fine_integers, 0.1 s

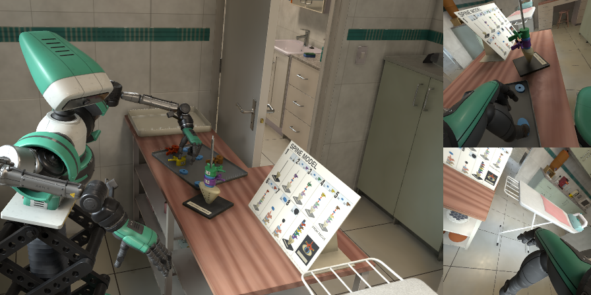R 370 -456 228, 0 0 -100, 100 0 0, 96, tips 15 -12 123, 21 106 124, 4 106 125, -13 107 122, -28 104 102. L 432 439 79, -24 -29 -93, -77 64 0, 35, tips 15 -13 124, 15 -81 126, 6 -44 74, -10 -40 66, -22 -39 60. Base. Camera 495 -1347 958, 5 91 -41, 100 -2 7
36994,-45560,22775,22225,22197,9,9600,1496,-1202,12307,2111,10564,12425,395,10632,12533,-1254,10667,12163,-2815,10435,10223,43247,43901,7875,11825,-25174,2349,3460,1498,-1269,12440,1499,-8078,12558,637,-4381,7437,-979,-3994,6630,-2153,-3918,5997,0,0,0

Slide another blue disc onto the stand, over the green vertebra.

37022,-45596,22737,22229,22196,3,9600,1492,-1200,12307,2113,10562,12425,393,10631,12533,-1256,10666,12164,-2816,10434,10224,42398,45325,5317,11819,-25180,2300,3469,1502,-1203,12462,1502,-8111,12560,636,-4383,7451,-980,-3994,6642,-2117,-3876,5963,-2,6,-1
